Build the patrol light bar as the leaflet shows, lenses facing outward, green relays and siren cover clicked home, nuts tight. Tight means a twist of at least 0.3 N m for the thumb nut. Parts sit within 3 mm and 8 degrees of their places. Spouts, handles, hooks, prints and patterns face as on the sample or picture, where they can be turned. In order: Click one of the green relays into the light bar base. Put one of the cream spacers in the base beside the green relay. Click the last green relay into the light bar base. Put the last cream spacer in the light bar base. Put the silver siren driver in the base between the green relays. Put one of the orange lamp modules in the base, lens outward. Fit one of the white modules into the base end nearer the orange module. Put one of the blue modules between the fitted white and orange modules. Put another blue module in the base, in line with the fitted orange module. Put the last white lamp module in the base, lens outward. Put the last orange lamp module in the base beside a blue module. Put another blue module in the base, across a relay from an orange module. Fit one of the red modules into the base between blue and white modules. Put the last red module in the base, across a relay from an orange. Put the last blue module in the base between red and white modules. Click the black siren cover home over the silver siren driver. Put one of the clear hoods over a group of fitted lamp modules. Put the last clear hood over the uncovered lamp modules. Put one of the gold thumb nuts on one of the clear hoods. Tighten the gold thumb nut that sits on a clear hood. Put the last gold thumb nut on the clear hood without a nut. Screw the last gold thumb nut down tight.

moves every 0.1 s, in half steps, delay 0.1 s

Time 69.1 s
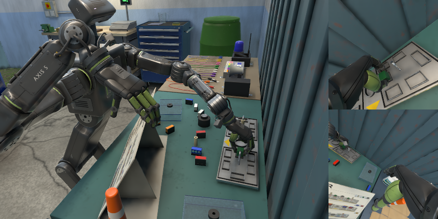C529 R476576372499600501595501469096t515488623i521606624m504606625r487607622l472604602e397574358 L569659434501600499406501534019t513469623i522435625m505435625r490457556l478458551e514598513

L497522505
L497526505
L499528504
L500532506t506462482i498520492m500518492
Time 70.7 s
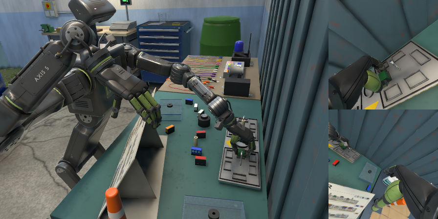C529 R477577371499600501595501469096t515488623i521606624m504606625r487607622l472604602e397574358 L571661433502600498406503534019t514470624i522436625m506436624r490457556l478458551e513599512

hold
L497502503
L497496503
L497494503
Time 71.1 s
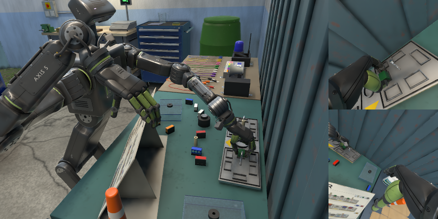C529 R477577372499600501595501469096t515488623i521606624m504606625r487607622l472604602e397574358 L570661433502600499406503534019t514470624i522436625m506436624r490457556l478458551e513599512

hold
hold
hold
hold
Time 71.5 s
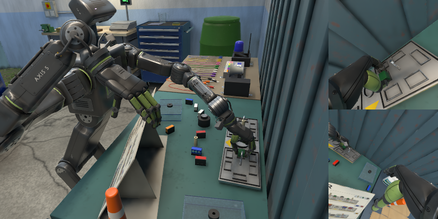C529 R477577372499600501595501469096t515488623i521606624m504606625r487607622l472604602e397574358 L570660433502600499406502534019t515470624i522435625m506436625r490457556l478458551e513599512

L497496503t502479493i500511497m500510496
L499498503t500499500i500500501m500501500
L499496503t500502500i500498500m500498500
L497490503t500504500i499496500m500496500
L497476503t500509500i500491500m500491500r500501502l500501501
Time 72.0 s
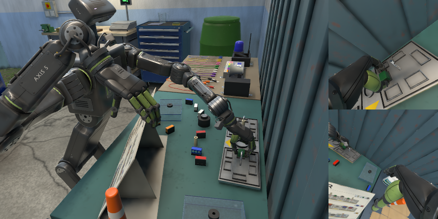C529 R477577372499600501595501469096t515488623i521606624m504606625r487607622l472604602e397574358 L570660433502600498406503534025t515473624i523432626m506433625r490457556l478458551e513599512

L499462504t500509500i500491500m500491500r500503503l501503503
L499464504t500506500i501496499m500495500r500502506l501502505
L497474503t500502500i501500499r500501504
Li501501500m500501500l500500502
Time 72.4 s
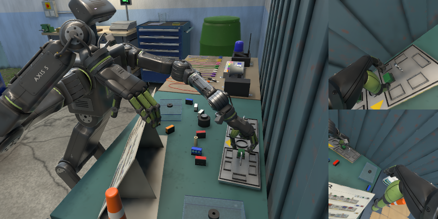C529 R477577372499600501595501469096t515488623i521606624m504606625r487607622l472604602e397574358 L570653433502600498406503534040t514481624i523426625m506425625r490459561l479461555e514596513

L499494503t501499500r500500502l500500502
hold
Lr500500502
L495498504t500496500i500504500m500504500r500500503l501500503
L481494512500506500500t501491499i500505499m500504499r500500502l501500501
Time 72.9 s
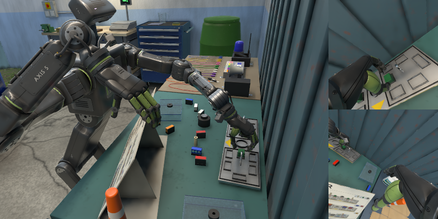C529 R477577372499600501595501469096t515488623i521606624m504606625r487607622l472604602e397574358 L570653433502600498406503534039t515480624i524426625m506426625r490459563l478461557e515595514

L466492526500512500500t500497500i500503500m500503500r500500502l500500502e517494545
L444488541500520500500t501489498i499506499m500505499r500501500l500500499e522492573
L422486552501526502500t499503501i500499501m500499501r500500501l500500501e520492588
L413484557501528502500t500492498i500504499m500504499r500500499l500500499e514492590
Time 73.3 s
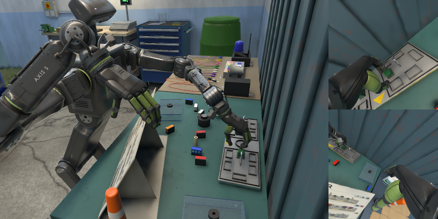C529 R477577372499600501595501469096t515488623i521606624m504606625r487607622l472604602e397574358 L561651439502600498411503545024t516471623i523432625m506431624r490460565l479461559e519594529

L410484559501530502500t499506501i501498500m500498500r500500501l500500501e508494584
L410486559503530501500m500499500e502494579
L412488558503530501500i500497501e498492572
L419494554503528503500m500499501e496494564
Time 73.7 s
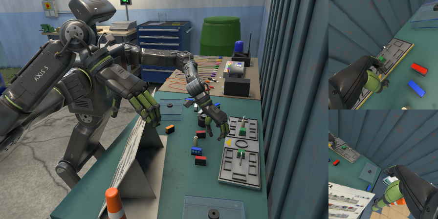C529 R477577372499600501595501469096t515488623i521606624m504606625r487607622l472604602e397574358 L541648452501600499423502563029t515475624i524431625m506430625r490460566l478461560e520592548

L431500546501524504500e493500551
L452508532501516502500e494504533
L473512519500510500500
L488508508
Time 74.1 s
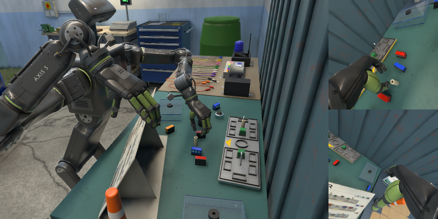C529 R477577372499600501595501469096t515488623i521606624m504606625r487607622l472604602e397574358 L528649460500600499433501574032t515477624i524430626m506430625r490460566l478461560e518593556

L495502504501502502500
hold
hold
L497506503
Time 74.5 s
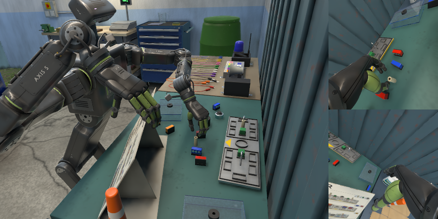C529 R477577371499600501595501469096t515488623i521606624m504606625r487607622l472604602e397574358 L527650461500600500434500575032t515477624i524430626m506430625r490460566l478461560e518593557

L496520506
L496534506
L497540505501500497500
L497538503
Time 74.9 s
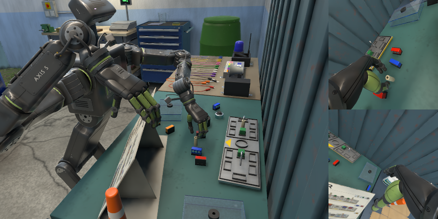C529 R477577372499600501595501469096t515488623i521606624m504606625r487607622l472604602e397574358 L527656461500600500434500575032t515477624i524430626m506430625r490460566l478461560e518597557

L499532503
L499524503
L499514503
hold
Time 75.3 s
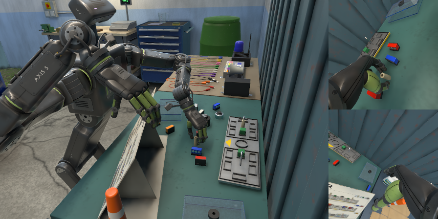C529 R477577372499600501595501469096t515488623i521606624m504606625r487607622l472604602e397574358 L527663461501600501434500576032t515477624i524430626m506430625r490460566l478461560e517601556

L499500503
hold
hold
Lt500495500i500506500m500505500
hold
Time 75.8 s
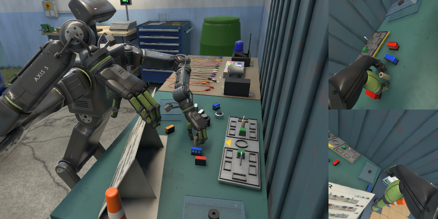C529 R477577372499600501595501469096t515488623i521606624m504606625r487607622l472604602e397574358 L527663461501600500434500576030t515476624i524431626m506431625r490460566l478461560e517601556

Li500506500m500505500
Lt500496500i500506500m500505500
Li500506500m500505500
Lt500497501i500506500m500505500
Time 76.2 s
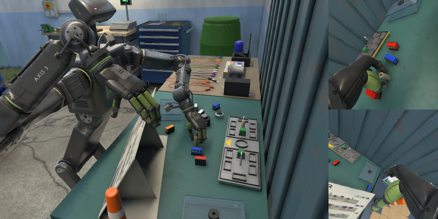C529 R477577372499600501595501469096t515488623i521606624m504606625r487607622l472604602e397574358 L527663461501600500434500576017t515470624i524439626m506437626r490460566l478461560e517601556

Lt500496501i500505500m500506500
Lt500495500m500505500
Lt500493500
Lt500495498i499504499m500501499r500500499l501500499
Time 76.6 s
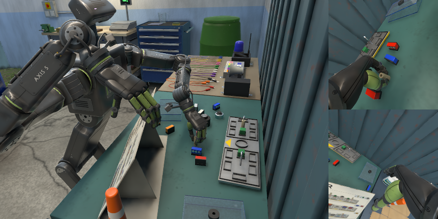C529 R477577372499600501595501469096t515488623i521606624m504606625r487607622l472604602e397574358 L527663461501600500434500576010t515467625i524443626m506442626r490460566l478461560e517601556

Lt501491497i499506498m500503498r500500497l501499498
Lt501491496m500504497l501500497
Lt501490497r500500497
Lt501489497i498506498m500505498r500500497l500500497
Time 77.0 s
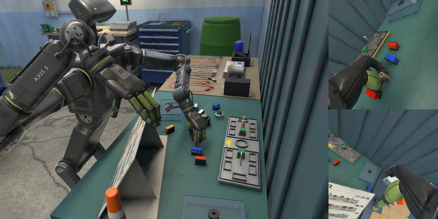C529 R477577372499600501595501469096t515488623i521606624m504606625r487607622l472604602e397574358 L527663461501600501434500576008t515466624i524444626m506443625r490460563l479461557e517601556

Li498506497r500500497
Lr500500497l501499498
Lr500500497l501499498
L500496500
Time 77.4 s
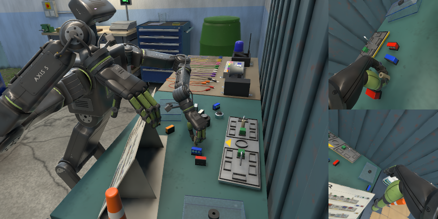C529 R477577372499600501595501469096t515488623i521606624m504606625r487607622l472604602e397574358 L527663461501600500434500576008t515466624i523444625m507443625r490460560l479460554e517601556

L510488491i499506498r500499497l500500498
L524478476e508484474
L539464458498500501500l500499498e512472460
L552454445
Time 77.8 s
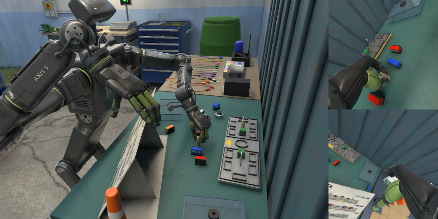C529 R477577372499600501595501469096t515488623i521606624m504606625r487607622l472604602e397574358 L532659456500600500434500575007t515466624i524444625m507443625r491459557l479460552e518598551

L558448439r499499499l500499499
L559446437
L561444436
L561444436498500501500r500498499
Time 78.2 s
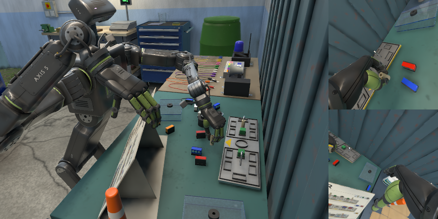C529 R477577371499600501595501469096t515488623i521606624m504606625r487607622l472604602e397574358 L546648441500600500434500575007t515466624i524444625m507443625r490459556l479459551e520591537

L561448436
L561450434
L558460439
L551474450
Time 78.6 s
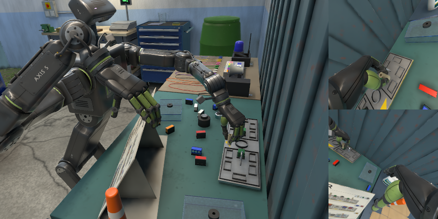C529 R477577372499600501595501469096t515488623i521606624m504606625r487607622l472604602e397574358 L559638426499600500435499576007t515466624i524444625m507443625r490457556l478459551e517587518

L533492466
L518506484
L510508497
hold
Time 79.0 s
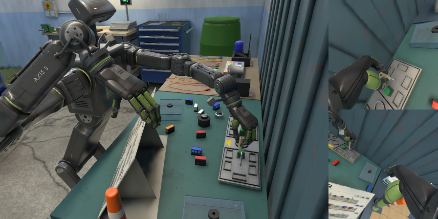C529 R477577372499600501595501469096t515488623i521606624m504606625r487607622l472604602e397573358 L565638421499600500434500575007t515466624i524444625m507443625r490457556l478459551e513587508

hold
L497498503
hold
L499502503
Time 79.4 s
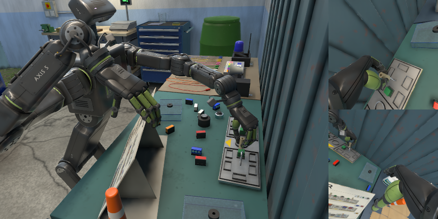C529 R477577372499600501595501469096t515488623i521606624m504606625r487607622l472604602e397573358 L565638421500600500434500575007t515466624i524444625m507443625r490457556l478459551e513588508

L501506502497498499500
L503506501497500497500
L503506503499500496500
L501506502
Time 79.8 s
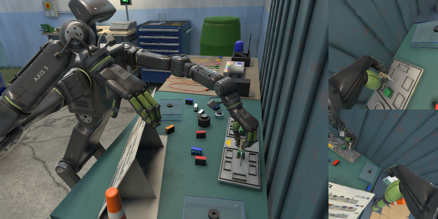C529 R477577372499600501595501469096t515488623i521606624m504606625r487607622l472604602e397574358 L566640420502600499434502575007t515466624i524444625m507443625r490457556l478459551e513589508

L498506501
L499506503
L499508503
L497508503
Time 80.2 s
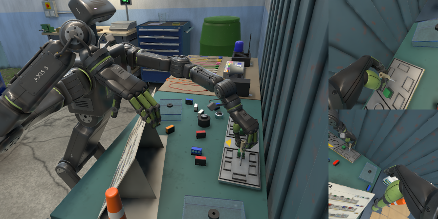C529 R477577372499600501595501469096t515488623i521606624m504606625r487607622l472604602e397574358 L566642420502600499434502575007t515466624i524444625m507443625r490457556l478459551e513590507

L497508505
L499506504
L499506503
hold
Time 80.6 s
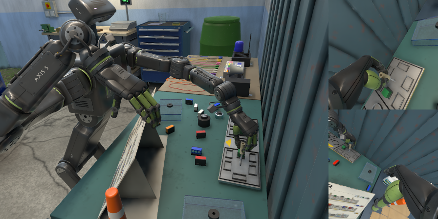C529 R477577372499600501595501469096t515488623i521606624m504606625r487607622l472604602e397573358 L566644420502600499434502575007t515466624i524444625m507443625r490457556l478459551e512591507

hold
hold
hold
L497512505
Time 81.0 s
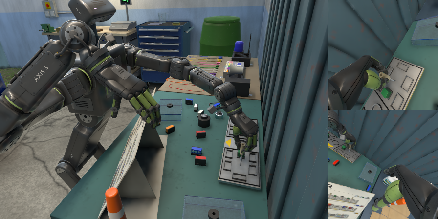C529 R477577372499600501595501469096t515488623i521606624m504606625r487607622l472604602e397574358 L566644420502600499434502575007t515466624i524444625m507443625r490457556l478459551e512591507

L497530505e496510493
L499542503
L498544501
L497542503
